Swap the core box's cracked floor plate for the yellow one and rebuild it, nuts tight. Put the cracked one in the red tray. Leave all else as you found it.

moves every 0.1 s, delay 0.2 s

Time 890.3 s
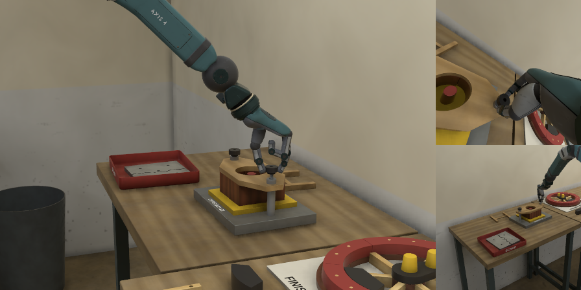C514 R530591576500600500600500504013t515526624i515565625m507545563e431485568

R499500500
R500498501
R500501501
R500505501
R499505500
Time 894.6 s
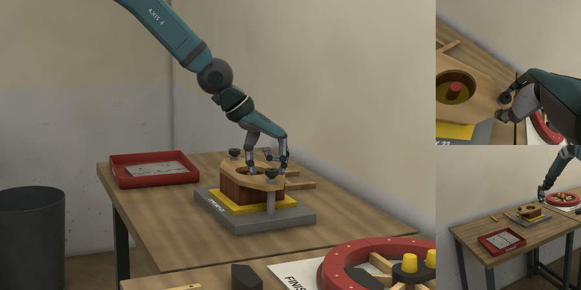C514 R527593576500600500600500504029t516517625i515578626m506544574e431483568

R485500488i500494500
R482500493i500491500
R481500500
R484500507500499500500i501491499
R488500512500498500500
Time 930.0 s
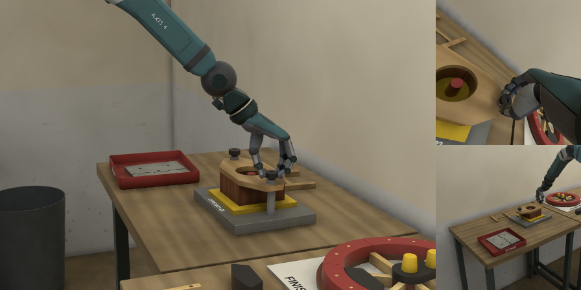C514 R529594576501600496600500510021t513530623i525564626m506568625e432486569

R499499495512516499500
R499499495512516499500
R498499495512516498500
R498500495512516498500
R498500494512516497500
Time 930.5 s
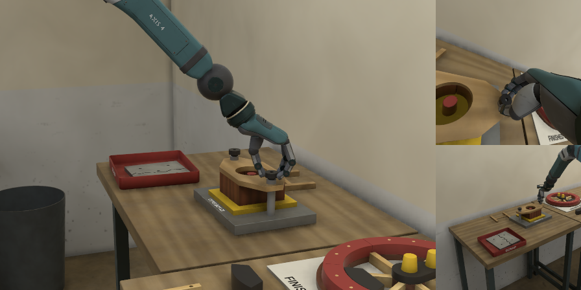C514 R529594576503599515598499483021t516530623i525565626m506568625e431485568

R497500494512515496500t504514496m499490497
R497500494512515496500
R496500493512515495500
R496501493513514494500
R496501495513514493500
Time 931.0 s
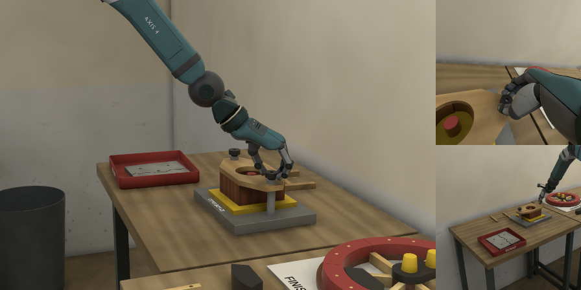C514 R529594576516593533591499458021t517530624i524564626m506568625e431484567

R496501495513513493500
R495501495513512492500t504516495m500491497
R495502494513512491500
R494502494513511490500
R494502495513510490500
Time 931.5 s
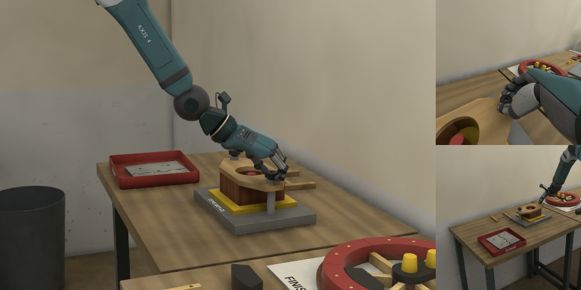C514 R529594576536581547580499439021t518530624i524565626m506568625e431484566

R494503495512509490500
R495503495508506493500t503515495
hold
hold
Rt502512497i498494498m500493498
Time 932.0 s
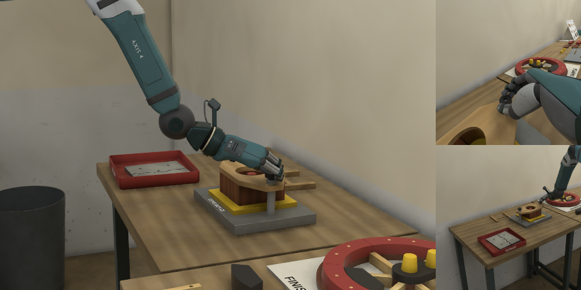C514 R528594576555564554571498430021t517530624i524564625m506568625e432488566

Rt501504499i499498499m500498499
Rt500499500i500501500m500501500
Rt500497500i500503500m500504500
R497501498t500496500i500505500m500506500
Rt499494500i499509500m500506500
Rt498494500i499508499m500502500
Rt498496500i499505500
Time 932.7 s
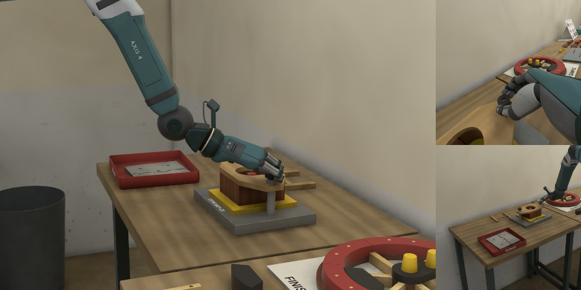C514 R528594575555564554571499429029t517525624i525568626m507571625e432488565

R500498500i500501500
R501490500i500499500
R500482501t500498500i500501500m500502500
R499477503497498500500i500501500
R498478507493495500500
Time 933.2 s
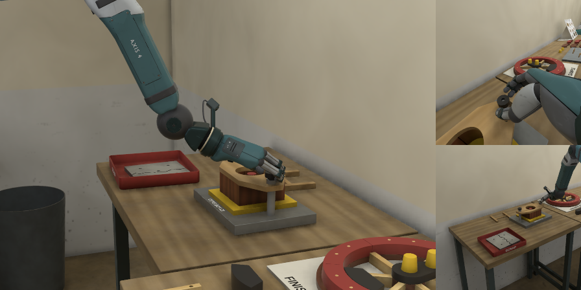C514 R528593575555564554571499429038t515520624i524575625m506573625e432486565

R498485511489492500500
R496494514486490500500
R495499515485488500500
R496499516484488499500
R496498517484487499500
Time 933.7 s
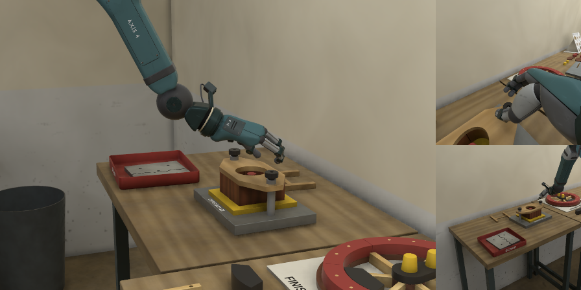C514 R526585578549572550578490438041t515519624i524575625m507575625e429478567

R495499517484487499500
R495499517484488499500
R495499517485488499500
R495499517484488499500
R495499517484487499500
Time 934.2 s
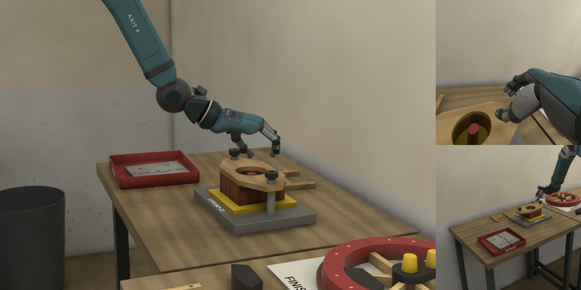C514 R524585586541584537589474462041t515519624i524575625m507575625e428476571

R495499517484487498500
R494499517485488498500
R494500517485488498500
R494500517485487498500
R495500517485487497500
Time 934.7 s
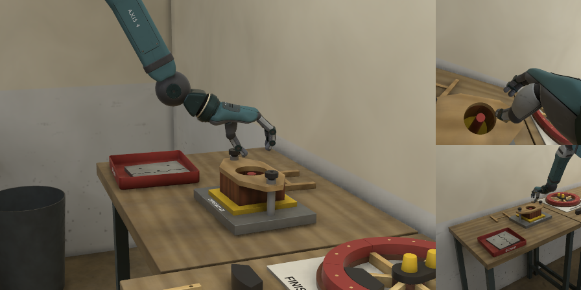C514 R521585593537591521593465491041t515519624i524575625m507575625e427474575

R495499517485487497500
R494499517485487497500
R494500516485487497500
R493500516485487497500
R493500516485487497500
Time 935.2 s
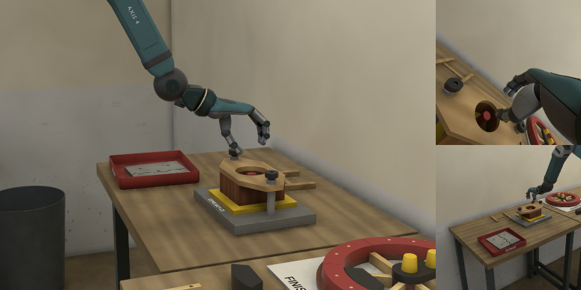C514 R518585601538592504590462522041t515519624i524575625m507575625e426473580

R494500516485487497500
R494501517485487497500
R494501516485487496500
R493501516485487496500
R493501516485487496500
